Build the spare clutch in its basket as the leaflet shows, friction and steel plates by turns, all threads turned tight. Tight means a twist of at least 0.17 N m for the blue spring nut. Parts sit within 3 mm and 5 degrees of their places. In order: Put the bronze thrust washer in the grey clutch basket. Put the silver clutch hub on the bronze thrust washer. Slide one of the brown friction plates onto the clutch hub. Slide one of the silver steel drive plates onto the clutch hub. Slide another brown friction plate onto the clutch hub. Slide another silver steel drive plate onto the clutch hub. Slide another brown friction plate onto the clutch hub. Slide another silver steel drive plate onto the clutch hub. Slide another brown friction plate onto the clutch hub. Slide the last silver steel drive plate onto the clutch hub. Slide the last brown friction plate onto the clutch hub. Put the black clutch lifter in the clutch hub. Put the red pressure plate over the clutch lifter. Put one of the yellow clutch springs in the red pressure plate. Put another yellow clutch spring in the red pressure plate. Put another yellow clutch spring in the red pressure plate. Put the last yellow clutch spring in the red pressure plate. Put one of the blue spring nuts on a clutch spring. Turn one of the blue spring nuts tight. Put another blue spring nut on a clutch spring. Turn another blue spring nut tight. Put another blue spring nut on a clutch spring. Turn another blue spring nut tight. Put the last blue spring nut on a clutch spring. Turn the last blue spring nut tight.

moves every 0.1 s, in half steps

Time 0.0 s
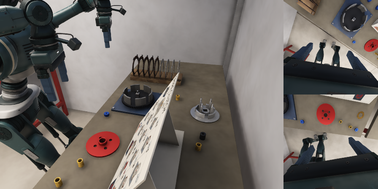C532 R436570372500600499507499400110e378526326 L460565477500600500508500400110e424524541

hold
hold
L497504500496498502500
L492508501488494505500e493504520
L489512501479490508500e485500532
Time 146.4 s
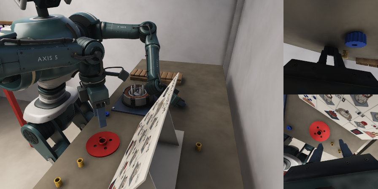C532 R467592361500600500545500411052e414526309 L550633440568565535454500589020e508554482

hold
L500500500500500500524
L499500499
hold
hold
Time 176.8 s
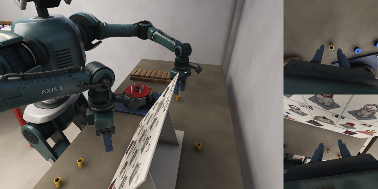C532 R475603348500600500519500402045e413539306 L547624453500600500427500432042e505559514

L496536499e500508497
L496532499
L499520499
L500510500
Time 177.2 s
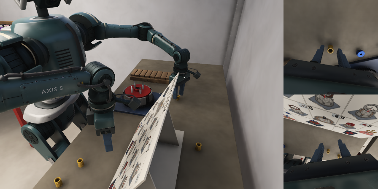C532 R475603348500600500519500402045e413539306 L546631453500600500427500432042e505561513

hold
L500500500
hold
L500500500500502500460
L500500500500502500460
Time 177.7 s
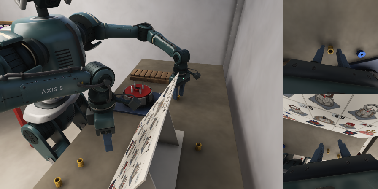C532 R475603348500600500519500402045e413539306 L546631453500600500426500432035e505561513

L500500500500500500461
hold
hold
hold
L500498500
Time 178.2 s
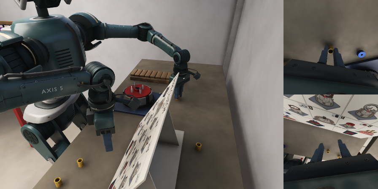C532 R475603348500600500519500402045e413539306 L546631453500600500427500432018e505561513

L500490500
L497480500
L489466498
L474456493
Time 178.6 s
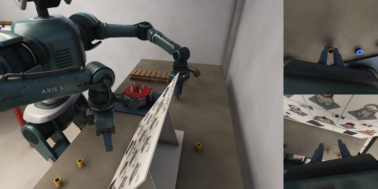C532 R475603348500600500519500402045e413539306 L545627453500600500427500432018e504559514

L450448487
L430446483
L414448483
L407450479e497472513
